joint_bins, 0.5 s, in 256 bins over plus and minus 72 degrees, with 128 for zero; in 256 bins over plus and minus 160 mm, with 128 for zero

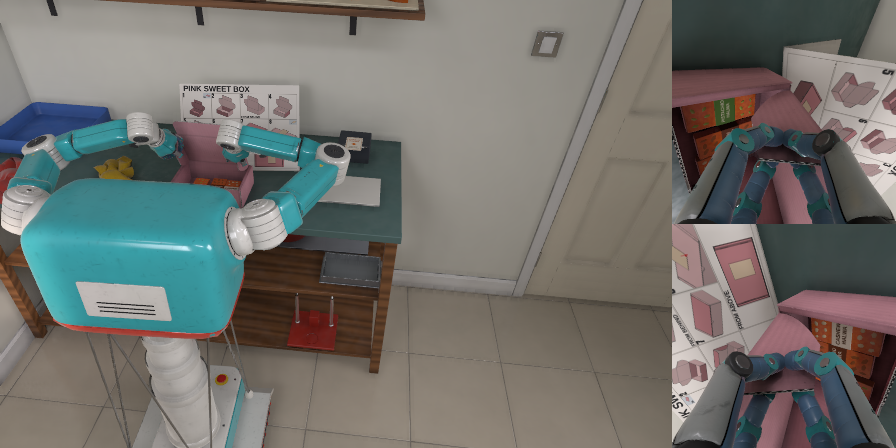R joints 81 48 -58 120 52 -91 -43, 515 -113 156, 66 10 -74, -48 82 -32, 2, tips 0 -8 122, 9 0 122, 0 8 123, -9 0 123. L joints 77 42 -52 116 -131 93 130, 521 89 158, 66 -15 -74, 53 78 32, 2, tips 0 7 122, 9 0 122, 0 -8 122, -9 0 123. Torso joints 354. Base. Camera -800 -475 983, 77 3 -63, 6 -100 3

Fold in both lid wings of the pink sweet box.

116 135 111 151 82 135 130 0 128 128 128 128 128 128 128 128 128 128 128 128 114 137 113 151 84 115 128 0 128 128 128 128 128 128 128 128 128 128 128 127 128 128 128 128
